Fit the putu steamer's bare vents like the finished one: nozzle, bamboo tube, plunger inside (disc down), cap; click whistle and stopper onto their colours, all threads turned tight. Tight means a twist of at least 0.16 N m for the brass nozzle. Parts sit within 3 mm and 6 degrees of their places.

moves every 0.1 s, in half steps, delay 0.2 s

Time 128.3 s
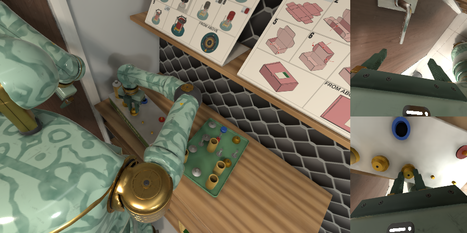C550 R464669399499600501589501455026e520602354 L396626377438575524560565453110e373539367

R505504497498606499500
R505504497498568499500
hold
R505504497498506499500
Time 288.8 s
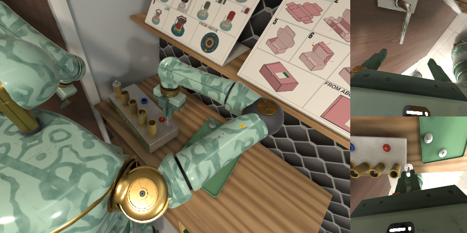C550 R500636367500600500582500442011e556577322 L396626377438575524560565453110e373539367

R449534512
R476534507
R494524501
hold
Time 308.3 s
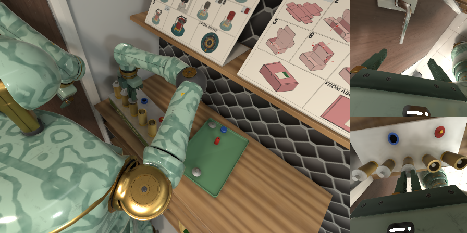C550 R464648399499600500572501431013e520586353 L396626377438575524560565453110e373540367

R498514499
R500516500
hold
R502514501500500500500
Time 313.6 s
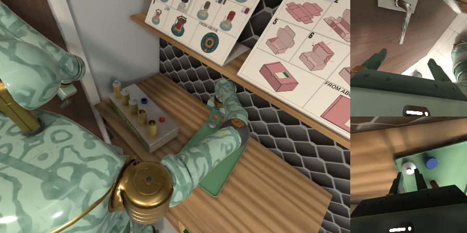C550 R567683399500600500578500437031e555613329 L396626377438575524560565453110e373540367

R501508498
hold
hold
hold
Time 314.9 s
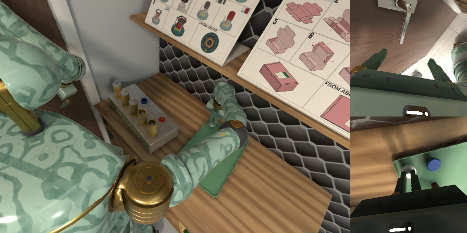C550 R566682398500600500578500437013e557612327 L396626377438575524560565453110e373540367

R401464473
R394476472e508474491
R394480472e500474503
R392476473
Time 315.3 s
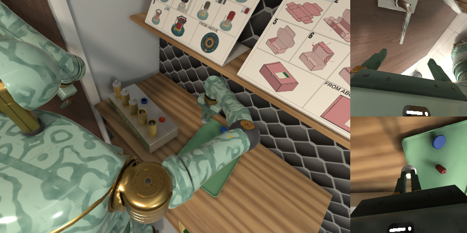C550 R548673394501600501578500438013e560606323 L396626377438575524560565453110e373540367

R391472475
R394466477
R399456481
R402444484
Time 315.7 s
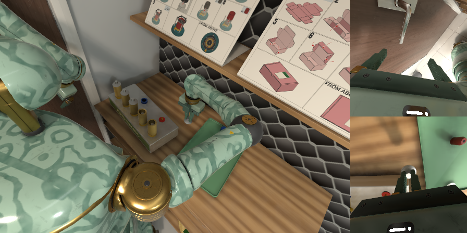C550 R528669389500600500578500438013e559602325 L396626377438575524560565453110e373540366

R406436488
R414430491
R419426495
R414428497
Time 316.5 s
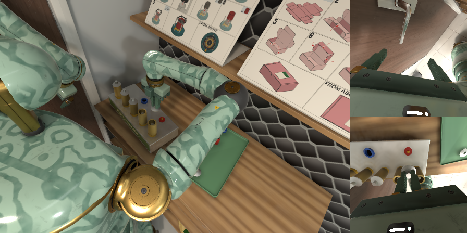C550 R489643384500600500578500438013e544582338 L396626377438575524560565453110e373540366

R473530498
R493522499
hold
hold
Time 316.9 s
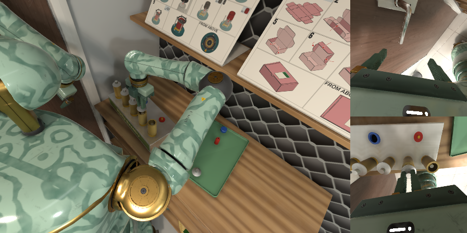C550 R476647384500600500578500438013e536582344 L396626377438575524560565453110e373540366

hold
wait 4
R503500500
R506502502
R504508501
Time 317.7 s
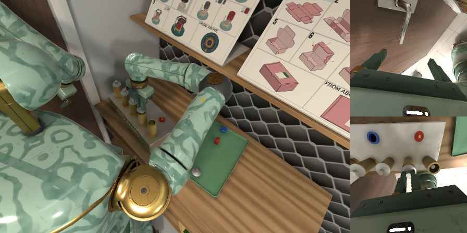C550 R476647384500600500578500438013e536583344 L396626377438575524560565453110e373540366

R500514500
R500516500
R500512500
R501506498
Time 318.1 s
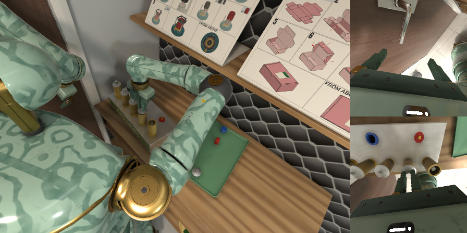C550 R477650385500600500578500438013e536585344 L396626377438575524560565453110e373540366

R500502497
hold
hold
R500500500500500500518
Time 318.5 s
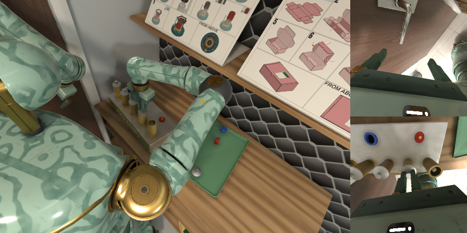C550 R477651385499600500578501438013e537585344 L396626377438575524560565453110e373540366

hold
hold
hold
R501494498
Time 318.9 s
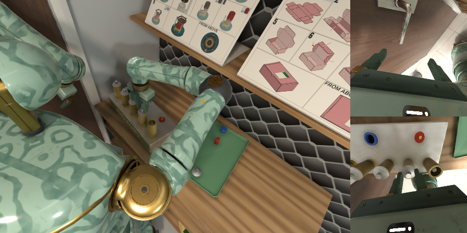C550 R477651385499600500578501438031e537585344 L396626377438575524560565453110e373540366

R503476497
R509456492
R533450470
R559460447500498500500
R576486436e573500436
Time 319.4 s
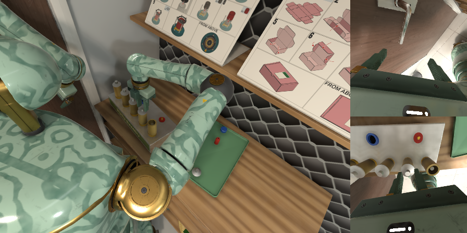C550 R479645383499600500578501438031e540580341 L396626377438575524560565453110e373540366

R583512431498498499500
R583526431498498499500
R579534430
R579538430498498499500
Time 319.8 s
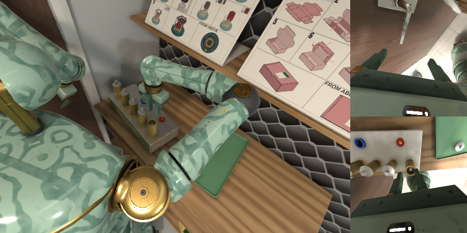C550 R493643371499600501579501439031e552581329 L396626377438575524560565453110e373540367

R580538431498496499500
R580538431
R577540432497498500500
R576542433
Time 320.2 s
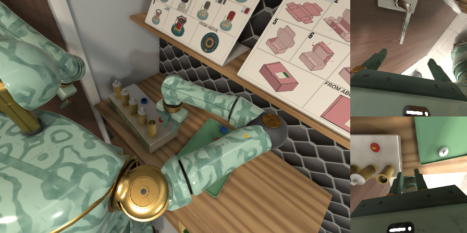C550 R510650357500600501580501440031e565588310 L396626377438575524560565453110e373540367

R578546434500498500500
R575550437
R571556439498498499500
R558562449
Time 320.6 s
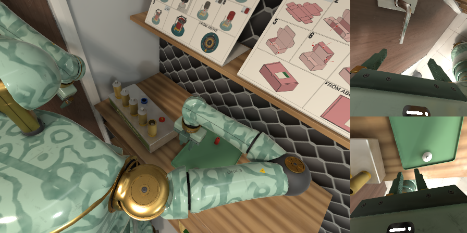C550 R527660343499600501581501441031e572597287 L396626377438575524560565453110e373540367

R541566463
R522552479
R506534492
R500514500
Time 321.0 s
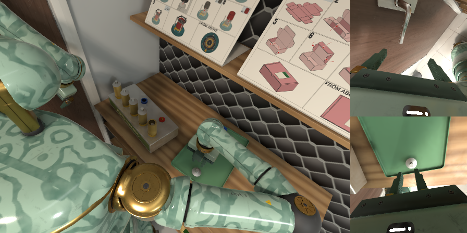C550 R539673332499600500581501442031e572604269 L396626377438575524560565453110e373540367

R500504500
hold
hold
hold
hold
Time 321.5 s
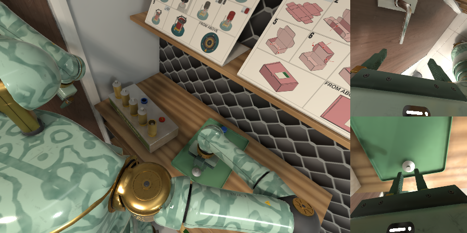C550 R541678331500600500581500442031e572605269 L396626377438575524560565453110e373540367

hold
R496514499
R494530498
R497538497
R501536498
R500528500
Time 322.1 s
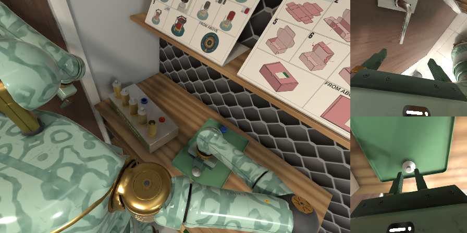C550 R540681331500600500581500442031e572605270 L396626377438575524560565453110e373540367

R498516499
R498508499
hold
hold
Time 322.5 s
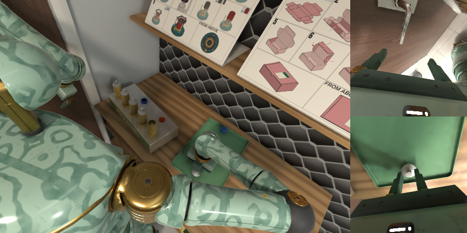C550 R540687331500600500581500442031e572606272 L396626377438575524560565453110e373540367

hold
R500498500500500500470
hold
hold
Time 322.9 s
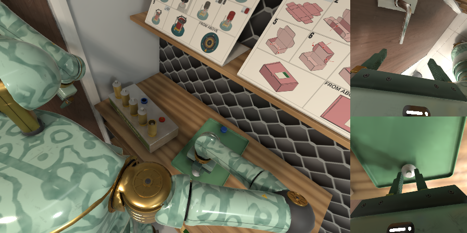C550 R540688331500600500581500442028e572606272 L396626377438575524560565453110e373540367

hold
R498486499
R497464500
R487440510
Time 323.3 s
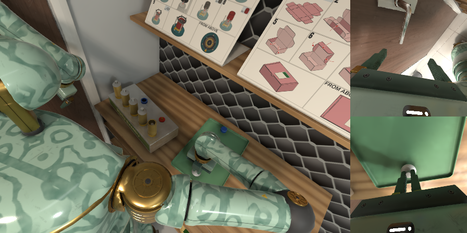C550 R540687331500600500581500442012e572606272 L396626377438575524560565453110e373540367

R468424526500502500500
R451418537500504500500
R439422546500504500500e502466579
R434428549500504500500e497460591
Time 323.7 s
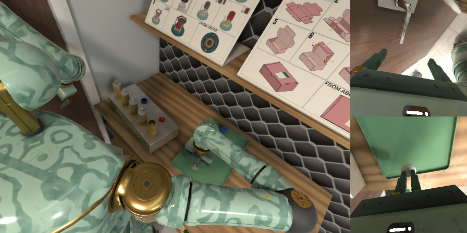C550 R535674335500600500581500441012e572604273 L396626377438575524560565453110e373540367

R431430552500506500500e489456598
R430434554500506500500
R430434554500506500500
R427436554
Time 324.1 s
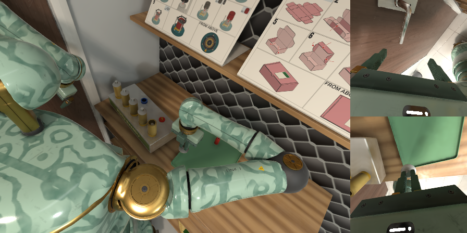C550 R521658345500600500578500438012e572596291 L396626377438575524560565453110e373540367

R427440554502504501500
R424446557502506501500
R419458560
R423482556
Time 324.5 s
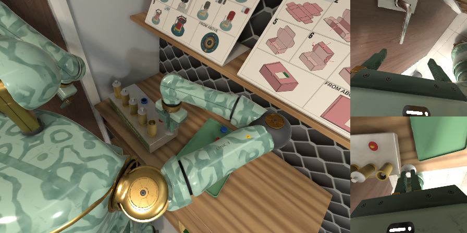C550 R503643359500600500576500435013e561582316 L396626377438575524560565453110e373540367

R434514549
R456534534
R482536516
R496524502
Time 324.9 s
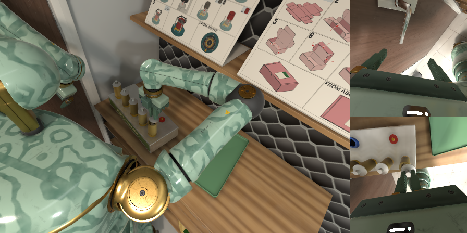C550 R490643369500600500575500434013e552579329 L396626377438575524560565453110e373540367

hold
R501502498
hold
hold
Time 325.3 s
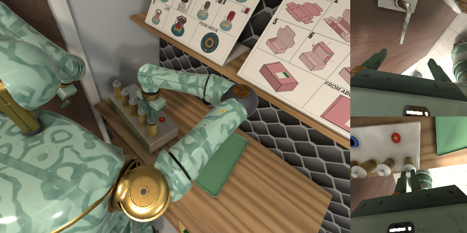C550 R488647370500600501575501434013e550582332 L396626377438575524560565453110e373540367

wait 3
R501500498
R501502498
R501508498
R500514497
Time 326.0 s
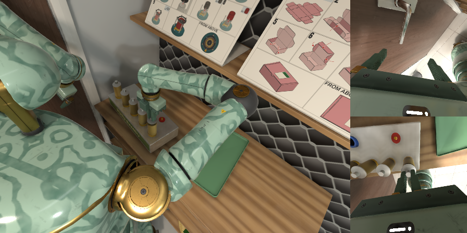C550 R489647370500600500575501434013e550582332 L396626377438575524560565453110e373540367

R500516497
R500512500
R500506500
hold
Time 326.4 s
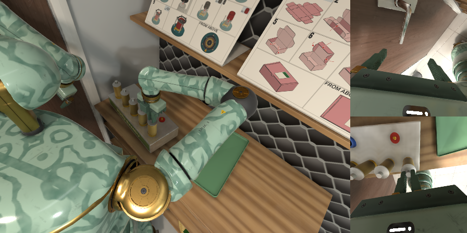C550 R489650369500600500575501434013e550584333 L396626377438575524560565453110e373540367

hold
R500500500
hold
hold
hold
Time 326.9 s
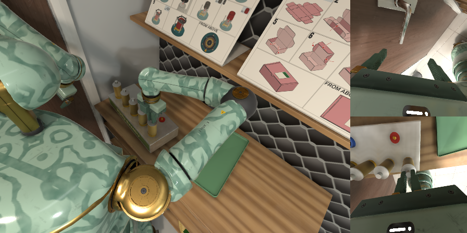C550 R489651369499600500575501434013e550584333 L396626377438575524560565453110e373540367

R500500500500500500518
hold
hold
hold
hold
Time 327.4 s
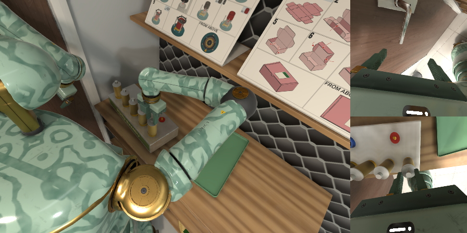C550 R489651370499600500575501434031e550584333 L396626377438575524560565453110e373540367

R503482500
R508462499
R537460499
R571474496500502500508
R592502495
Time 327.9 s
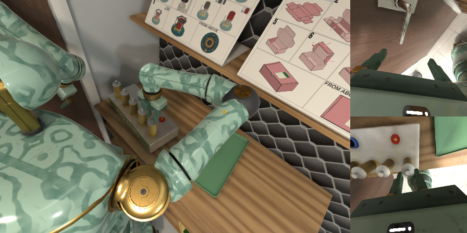C550 R492645370499600501576501434031e552581329 L396626377438575524560565453110e373540367

R593532494498502499500
R589554493498504499500
R586562493
R586562493500506500500
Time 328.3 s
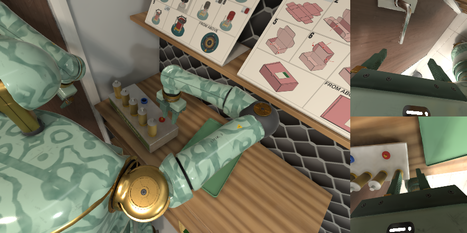C550 R512650369499600500574500433039e562587317 L396626377438575524560565453110e373540367

R588560494501506498500
R591552497501506498500
R594540500500506500500
R598528503500506500500
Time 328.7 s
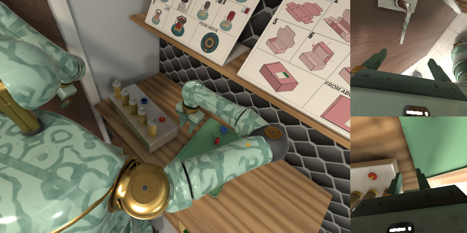C550 R528662368499600500572501430039e567595309 L396626377438575524560565453110e373540367

R603520507501504498500
R605514508501504498500
R603512510
R589524509
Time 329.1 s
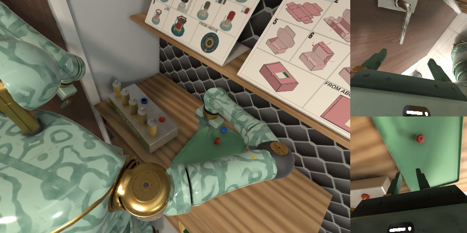C550 R550668369499600500569501428039e570600301 L396626377438575524560565453110e373540367

R566538508
R538538508
R513530503
R500516500
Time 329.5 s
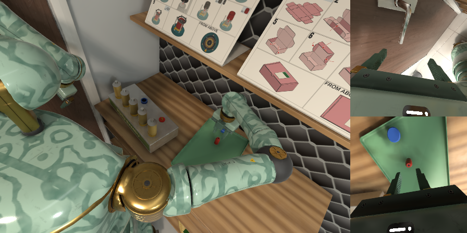C550 R568674370499600500568501427039e570603299 L396626377438575524560565453110e373540367

hold
R497500500
hold
hold
hold
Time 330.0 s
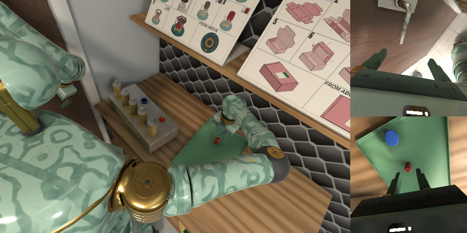C550 R569678371500600500568501427039e570605300 L396626377438575524560565453110e373540367

hold
R502516504
R502532507
R502540504
R502538501
R500530500
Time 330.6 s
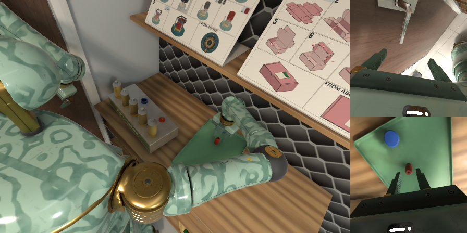C550 R569681371499600500568501427039e570607302 L396626377438575524560565453110e373540367

R498518499
R498508499
hold
hold
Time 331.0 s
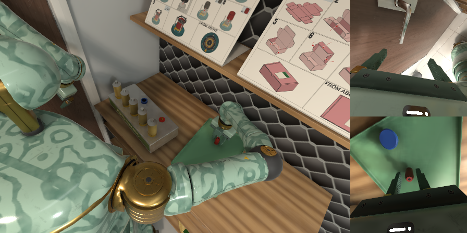C550 R569688372499600500568501427039e569610303 L396626377438575524560565453110e373540367

hold
R500498500500502500462
hold
hold
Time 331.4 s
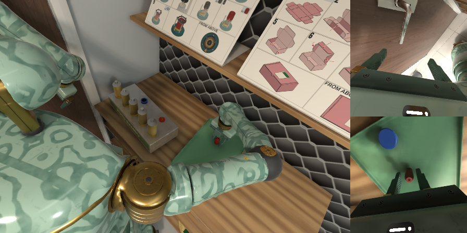C550 R569688372499600500568501427038e569610303 L396626377438575524560565453110e373540367

hold
R498486499
R496464499
R477444502
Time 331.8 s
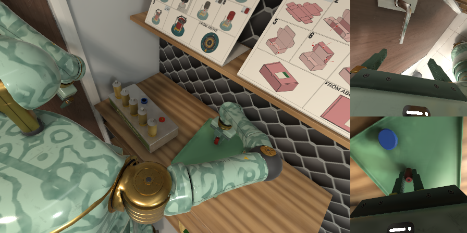C550 R569688372499600500568501426021e569610303 L396626377438575524560565453110e373540367

R445436507
R420440509
R403452511498502499500
R399466513e488474537
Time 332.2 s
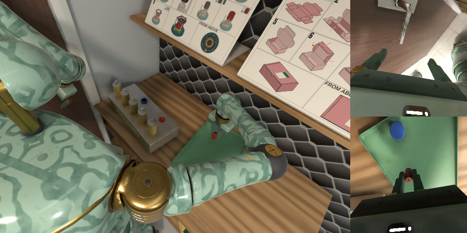C550 R561676373500600501568501426021e570606302 L396626377438575524560565453110e373540367

R395472514499502502500
R395470517500504503500
R395468520
R399462525500502500500
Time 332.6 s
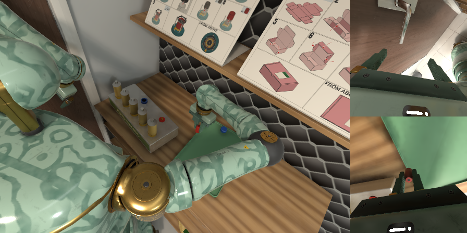C550 R539669376500600500566500425021e567600309 L396626377438575524560565453110e373540367

R402458531500502500500
R405460536
R407464540502502501500
R413484540
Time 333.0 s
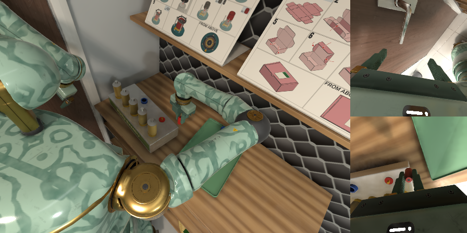C550 R518661382500600500565500424021e561595322 L396626377438575524560565453110e373540367

R425516534
R448536525
R478534511
R497522500
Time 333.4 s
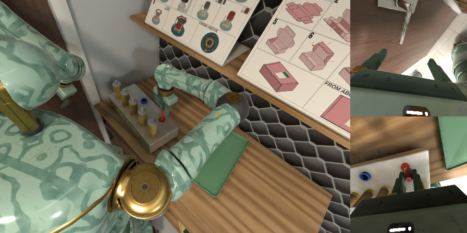C550 R500660389500600500564500423021e549592336 L396626377438575524560565453110e373540367

R501510498500500500500
hold
hold
hold
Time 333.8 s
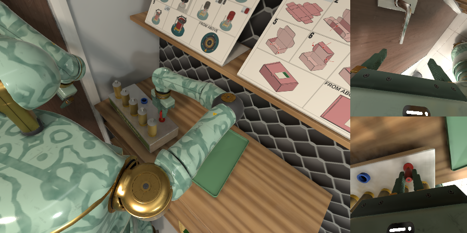C550 R499665390500600500564500423021e547595338 L396626377438575524560565453110e373540367

R500498497
hold
hold
hold
R502500501
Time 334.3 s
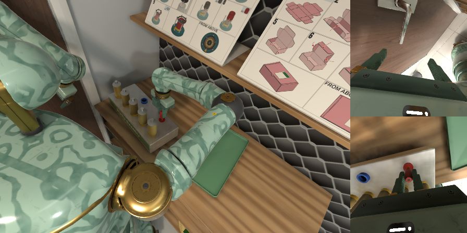C550 R499665390500600500564500423021e547595338 L396626377438575524560565453110e373540367

hold
R502508501
R500516500
R500518500
R500514500
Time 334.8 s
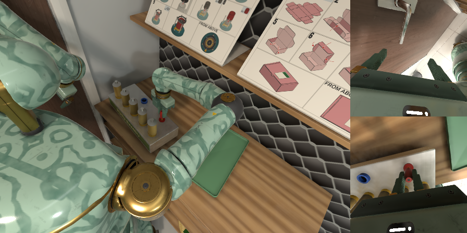C550 R499665391500600500564500423021e547596338 L396626377438575524560565453110e373540367

R498512499
R498510499
R501510498
R501512498
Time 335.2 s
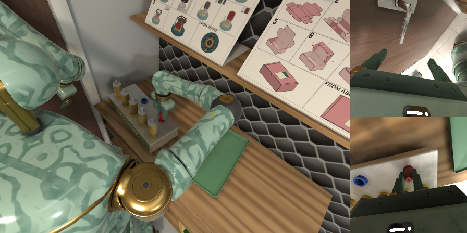C550 R499669391500600500564500423021e547598339 L396626377438575524560565453110e373540367

R501516498
R501520498
hold
hold
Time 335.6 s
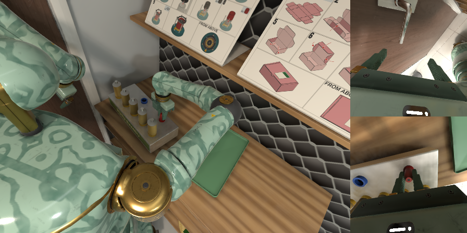C550 R499669391500600501564501423021e547598339 L396626376438575524560565453110e373540367

R501524498
R501528498
R500528497
R500530497
R500532497
hold
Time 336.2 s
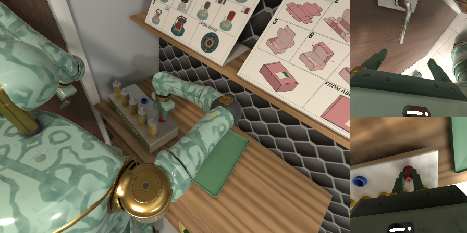C550 R499669391500600501564501423021e547599339 L396626376438575524560565453110e373540367

hold
R500520497
R501508498
R500500497
R498496499
R498494499
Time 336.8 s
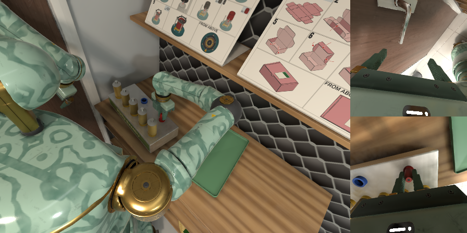C550 R499669391499600500564501423021e547598339 L396626377438575524560565453110e373540367

hold
hold
R498498499500500500500
hold
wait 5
